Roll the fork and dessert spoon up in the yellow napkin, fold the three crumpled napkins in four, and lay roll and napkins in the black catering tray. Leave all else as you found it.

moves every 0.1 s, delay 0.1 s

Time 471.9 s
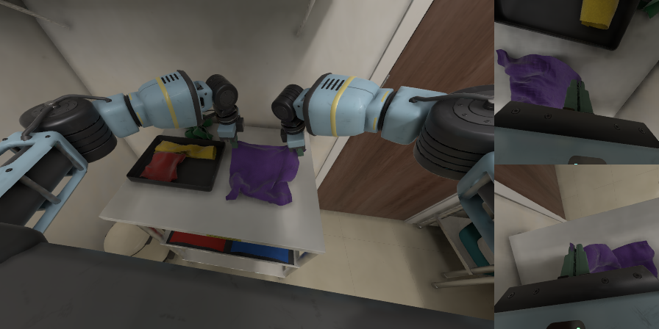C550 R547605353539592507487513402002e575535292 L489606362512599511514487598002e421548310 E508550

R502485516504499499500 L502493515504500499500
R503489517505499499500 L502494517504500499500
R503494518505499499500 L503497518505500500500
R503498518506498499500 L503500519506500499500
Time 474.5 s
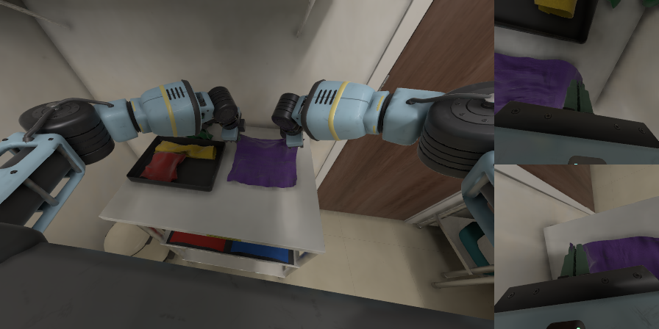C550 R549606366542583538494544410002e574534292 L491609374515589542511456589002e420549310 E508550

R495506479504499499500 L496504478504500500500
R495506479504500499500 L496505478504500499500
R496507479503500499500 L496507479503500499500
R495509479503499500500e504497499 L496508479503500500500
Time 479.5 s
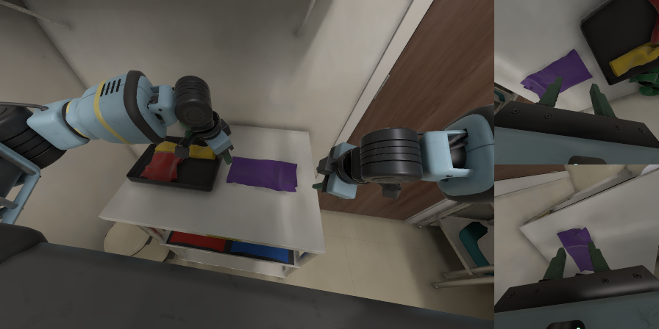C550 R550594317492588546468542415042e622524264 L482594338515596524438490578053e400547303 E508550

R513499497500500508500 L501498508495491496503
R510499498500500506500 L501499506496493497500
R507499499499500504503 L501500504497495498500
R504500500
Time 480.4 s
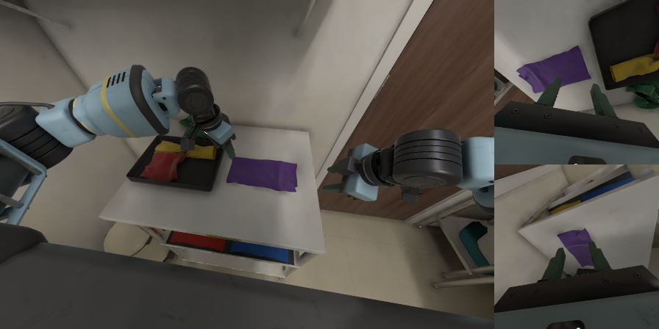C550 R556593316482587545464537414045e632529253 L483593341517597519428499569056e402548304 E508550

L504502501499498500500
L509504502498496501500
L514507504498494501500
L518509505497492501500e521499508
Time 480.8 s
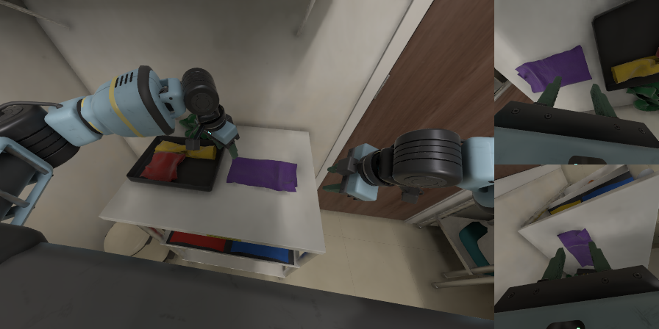C550 R556593316482587545464537414045e632528253 L485594342516597518426500567056e405548305 E508550

L520512506496490502500
L522513507496489502500
L523515506496489502500
L522516505496488502500
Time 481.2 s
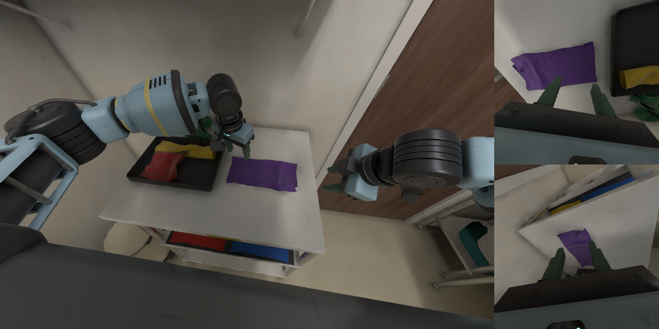C550 R556593316482587545464537414045e631528253 L495600345511598514416502554056e416549309 E508550

L520517504495488502500
L519518504495488502500
L518519504496489502500
L517519503496489502500
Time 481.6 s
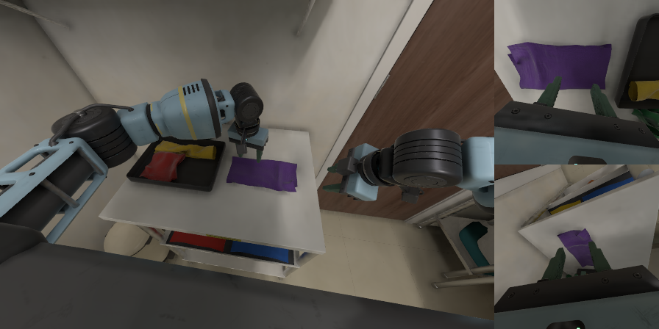C550 R556593316482587545464537414045e632528253 L504608347505600508407502538056e429553311 E508550

L515519502496489502500
L514520501497490501500
L514522501498493501500
L513522501498495501500
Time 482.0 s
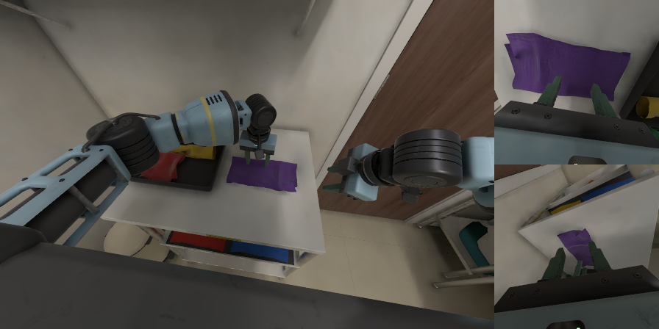C550 R556593316482587545464537414045e631528253 L510616347502600502403501523056e440557310 E508550

L511522501499496501500
L508520501499496501500
L505515500499497501500e510504498
L504510500500498500500e506501499
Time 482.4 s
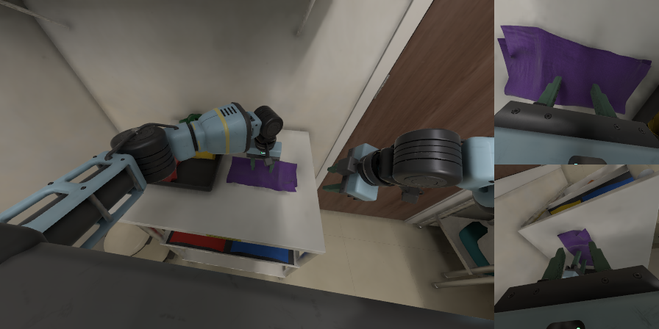C550 R556593316482587545464537414045e631528253 L515626348500600500401500517056e448562309 E508550

L502505500
R500499500 L501502499500500500500
hold
hold
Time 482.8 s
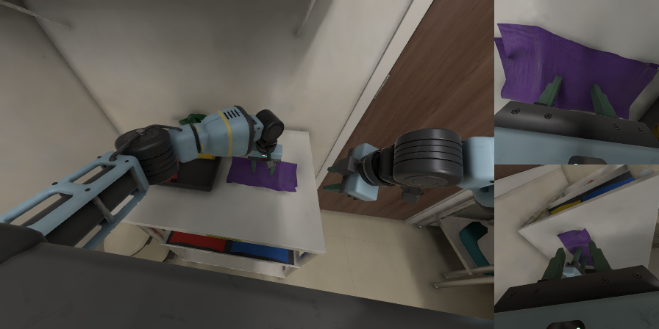C550 R556593316482587545464537414045e632528253 L515628348500600500401500515056e450562308 E508550

hold
L499501501
L499503501
L500505500
L501505499
L500504500
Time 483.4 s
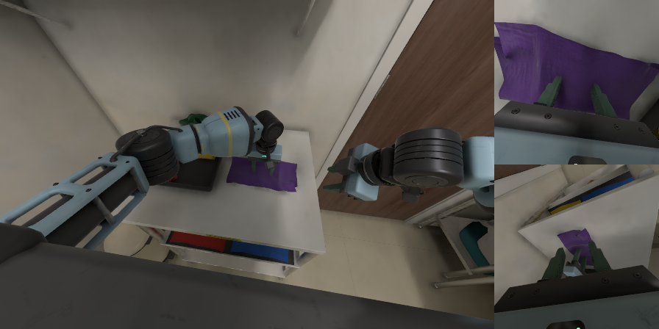C550 R556593316482587545464537414045e632528253 L515629348500600500401500515056e450563308 E508550

L500504500
L500505500
hold
hold
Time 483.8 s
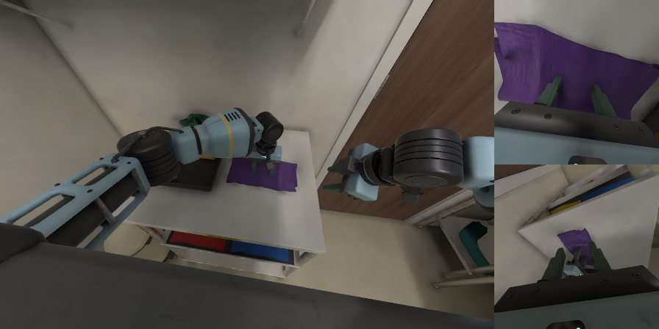C550 R556593316482587545464537414045e632528253 L515629348500600500401500515056e451563308 E508550

L500504500
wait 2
L500504500500500500490
L500504500500500500490
hold
L500505500500500500504
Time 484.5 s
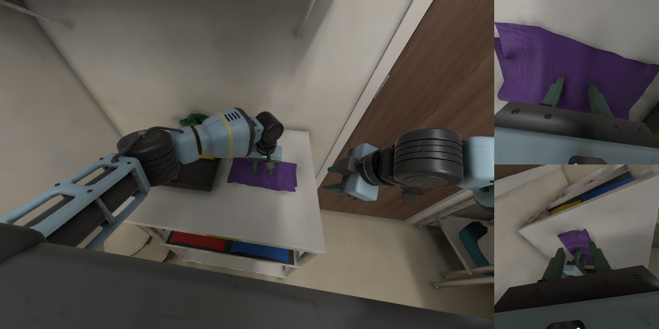C550 R556593316482587545464537414045e632528253 L515629348500600500401500515046e450563308 E508550

L499505500500500500497
L499504500
hold
hold
L500505499500500500493
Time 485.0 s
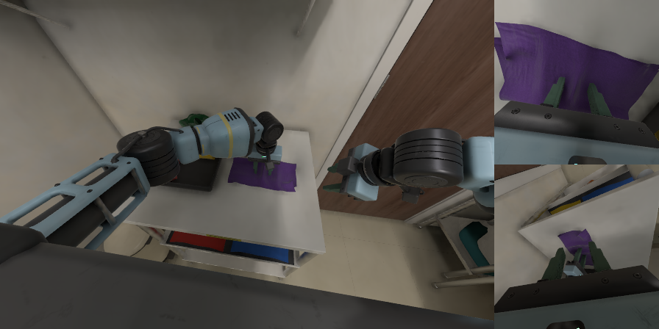C550 R556593316482587545464537414045e632528253 L515629348500600500401500515044e450563308 E508550

hold
L499504499
hold
L500505500499500500495
hold
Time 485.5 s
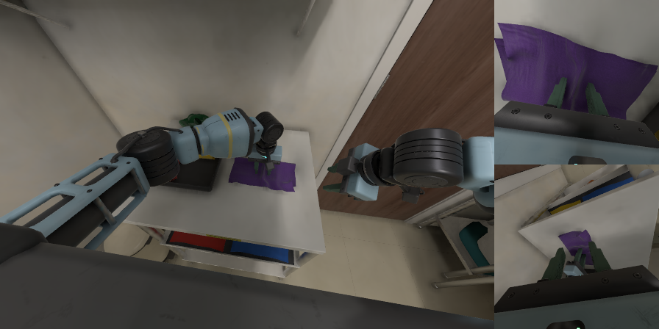C550 R556593316482587545464537414045e632528253 L515629348500600500401500515037e450563308 E508550

L499504499
hold
L500505500500500500494
hold
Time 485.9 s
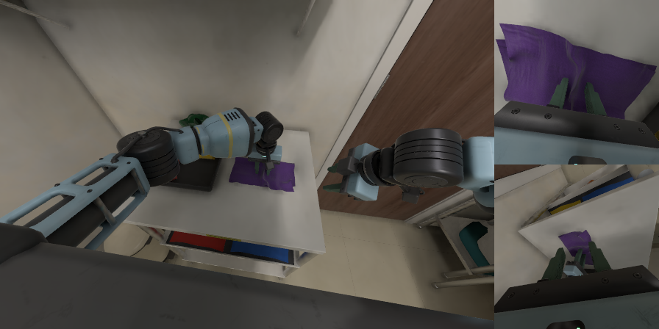C550 R556593316482587545464537414045e632528253 L515629348500600500401500515032e450563308 E508550

hold
hold
L499505499500500500494
hold
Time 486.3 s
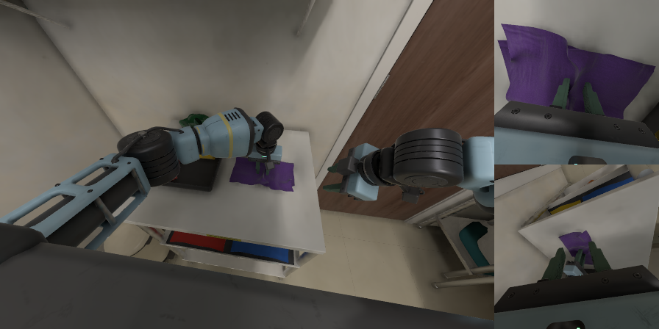C550 R556593316482587545464537414045e632528253 L515629348500600500401500515021e451563308 E508550

hold
hold
L500504499499500500494
hold
L500505499
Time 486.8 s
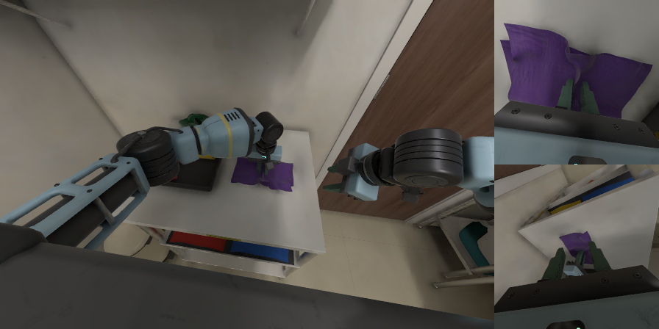C550 R556593316482587545464537414045e632528253 L515629348500600500401500515016e450563308 E508550

hold
L500505499500500500494
hold
hold
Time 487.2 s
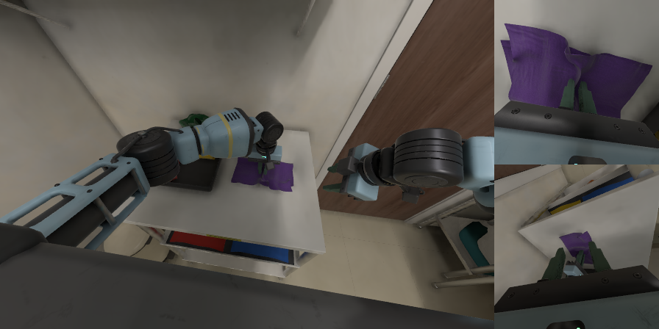C550 R556593316482587545464537414045e632528253 L515629348500600500401500515010e450563308 E508550

hold
L500504500499500500497
L500504500499500500497
L499505500
L500500500500500500503
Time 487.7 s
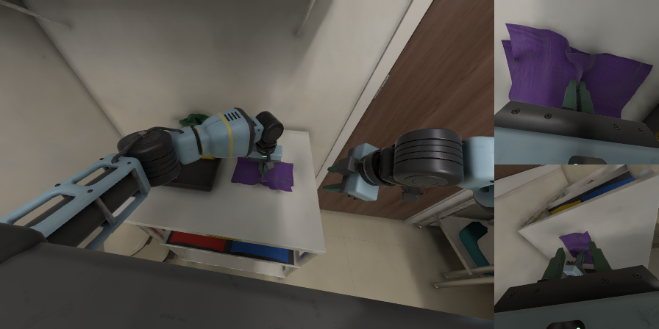C550 R556593316482587545464537414045e632528253 L516629348501600500401501515005e451563308 E508550

hold
hold
L500501500
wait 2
L500501500500500500495
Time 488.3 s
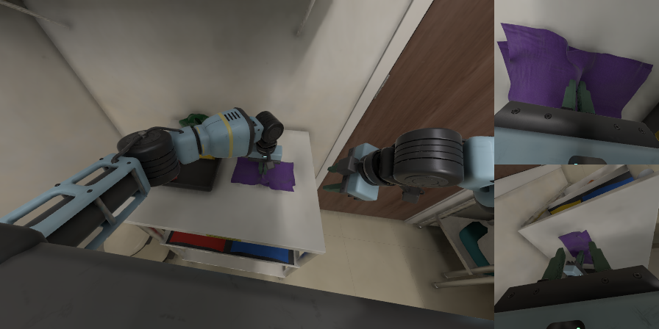C550 R556593316482587545464537414045e632528253 L516629348501600500401501515006e451563308 E508550

hold
L500502500
hold
L500503500
hold
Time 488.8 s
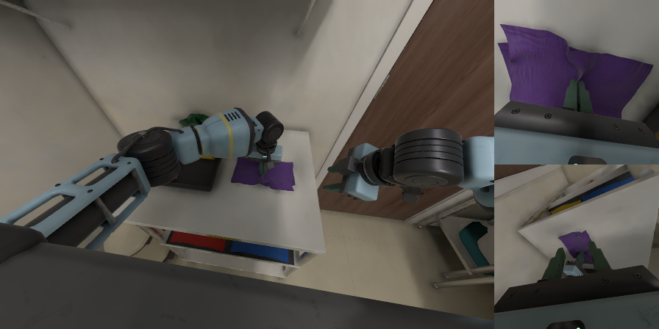C550 R556593316482587545464537414045e632528253 L516629348501600500401501515002e451563308 E508550

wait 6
L500498500
L500494500
L500488500
L499483500
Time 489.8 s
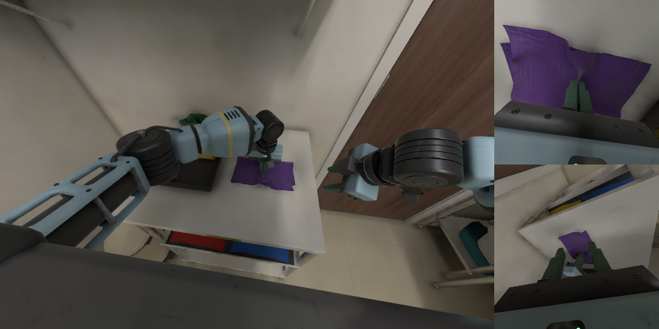C550 R556593316482587545464537414045e632528253 L516627348500600500401501515002e450563308 E508550

L499479500
L500477499
L499476499
L499475499
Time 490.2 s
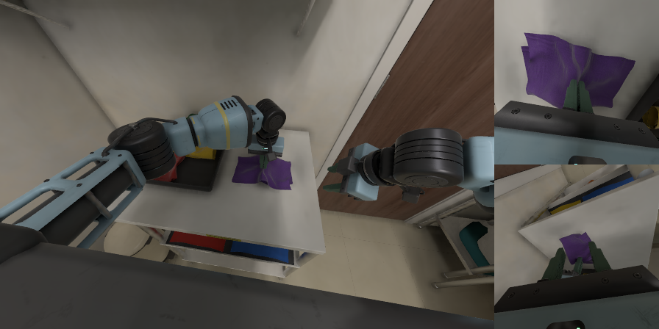C550 R556593316482587545464537414045e632528253 L515618348501600500401501515002e449559309 E508550

L498475499
L497476498
L496476498e495485503
L495476499
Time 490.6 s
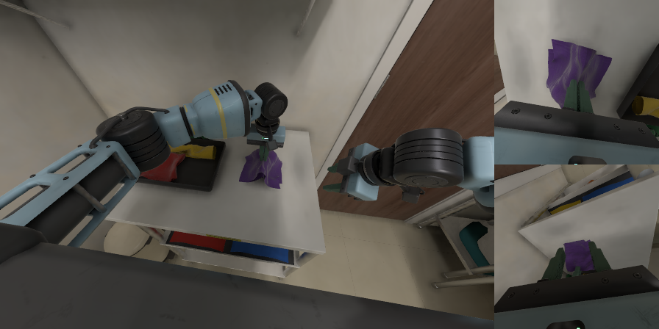C550 R556593316482587545464537414045e632528253 L514607347501600500401501515002e447554310 E508550

L494476499
L493478498
L491479498
L490480498
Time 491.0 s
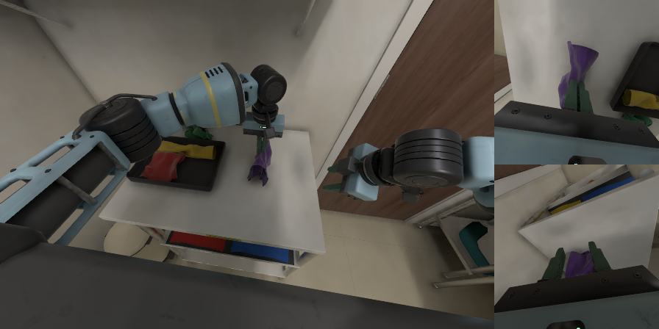C550 R556593316482587545464537414045e632528253 L511597346500600500401500515002e443548311 E508550

L488483498
L487486498
L490490499
L493493499
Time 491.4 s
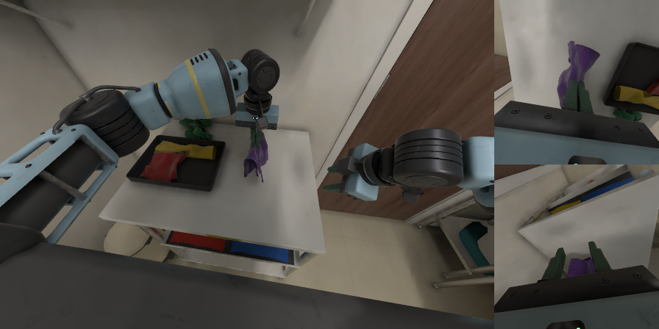C550 R556593316482587545464537414045e632528253 L506590346500600500401500515002e438545312 E508550

L496497499
hold
hold
hold
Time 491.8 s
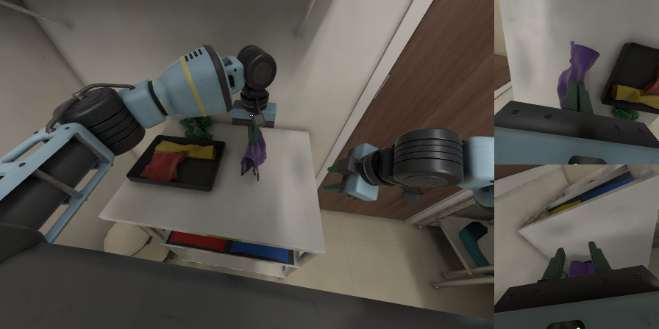C550 R556593316482587545464537414045e632528253 L505589345500600500401500515002e436545312 E508550

hold
hold
hold
hold
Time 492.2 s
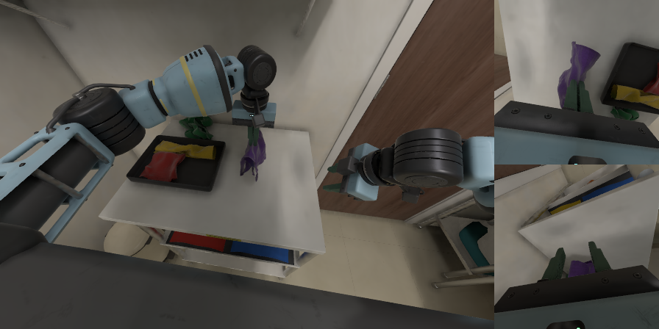C550 R556593316482587545464537414045e632528253 L505589345500600500401500515002e436545312 E508550

hold
hold
hold
hold
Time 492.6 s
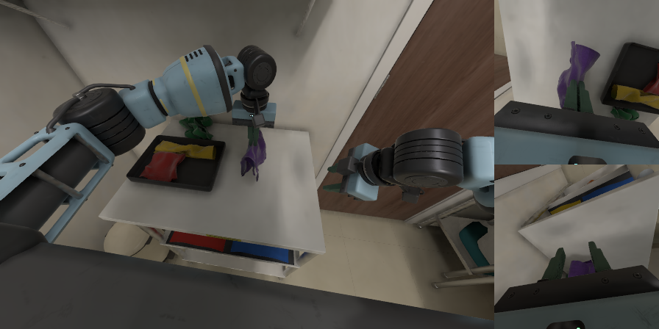C550 R556593316482587545464537414045e632528253 L505589345500600500401500515002e436545312 E508550

hold
hold
hold
hold
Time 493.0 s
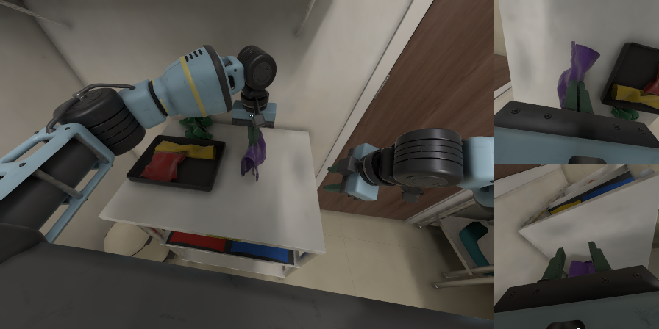C550 R556593316482587545464537414045e632528253 L505589345500600500401500515002e436545312 E508550

hold
hold
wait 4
L499499500
L495498500
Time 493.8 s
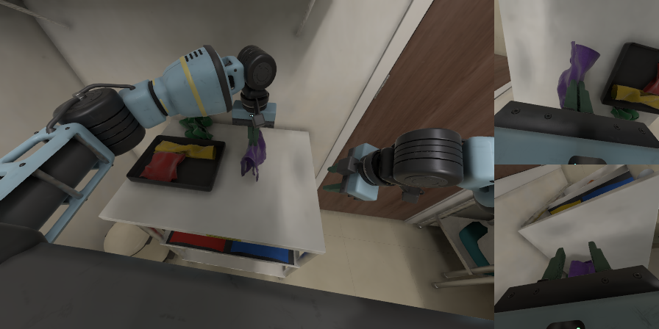C550 R556593316482587545464537414045e632528253 L505589345500600500401500515002e436545312 E508550

L490496500
L484494501
L478492501e480493499
L472491501
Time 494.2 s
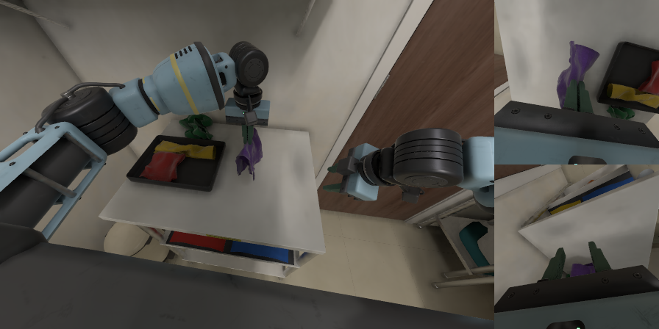C550 R556593316482587545464537414045e632528253 L499587346500600500401500515002e432544312 E508550

L469491501499500501500
L468494502
L468496502
L467499502
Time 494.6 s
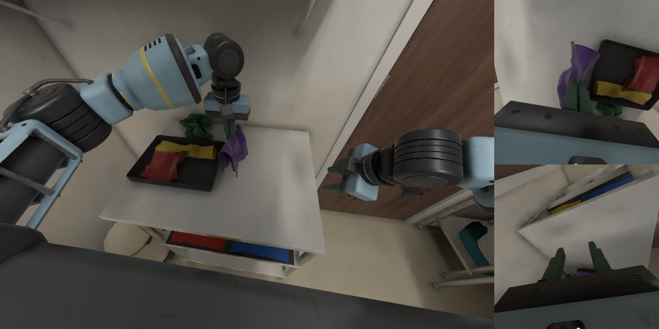C550 R556593316482587545464537414045e632528253 L486584346500600500401500515002e421542310 E508550

L467499502
L467500502
L466500502
L466500503e474498490
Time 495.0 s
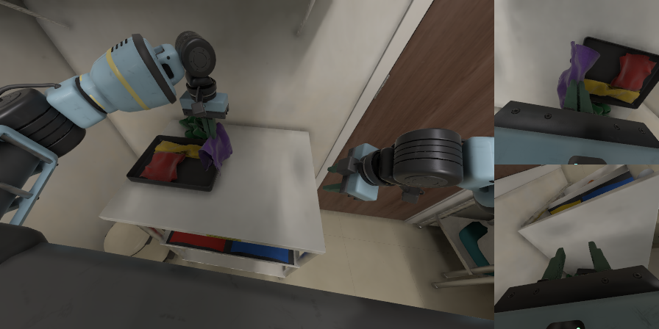C550 R556593316482587545464537414045e632528253 L473583347500600500401500515002e409543307 E508550

L467500503e475497489
L467500503
L467500503
L466501503
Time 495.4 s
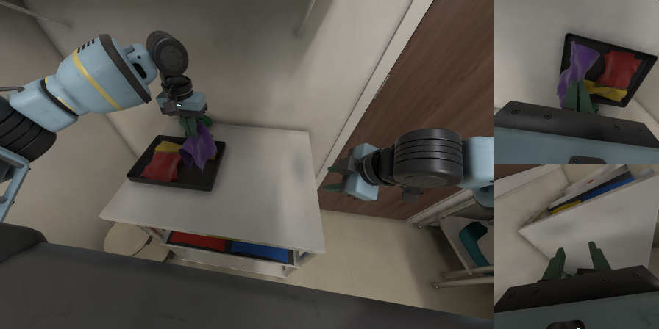C550 R556593316482587545464537414045e632528253 L457583348500600499401500515002e399543303 E508550

L467500504
L467502504
L467504504
L468505504
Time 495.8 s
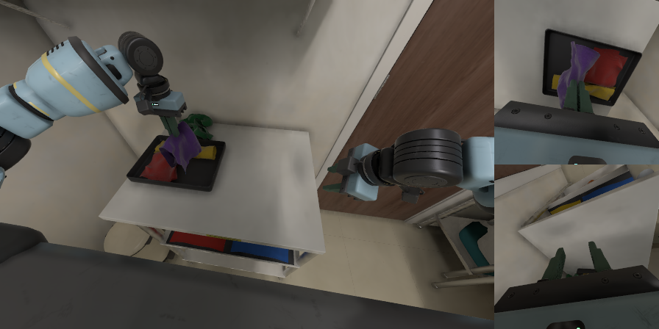C550 R556593316482587545464537414045e632528253 L442584350499600499401500515002e390544298 E508550

L468506504
L471508504e486500489
L475508504e488499490
L482505503
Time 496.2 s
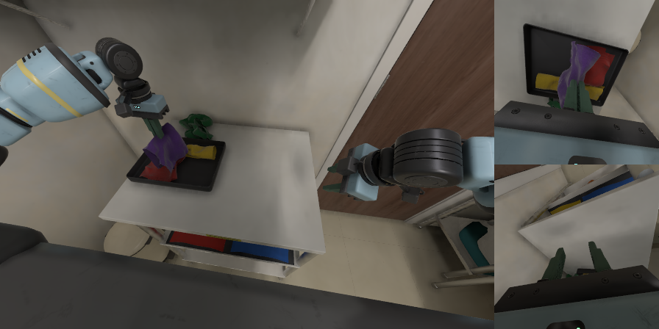C550 R556593316482587545464537414045e632528253 L429587352500600499401500515002e383544292 E508550

L487503502
L494502501
L498501501
hold
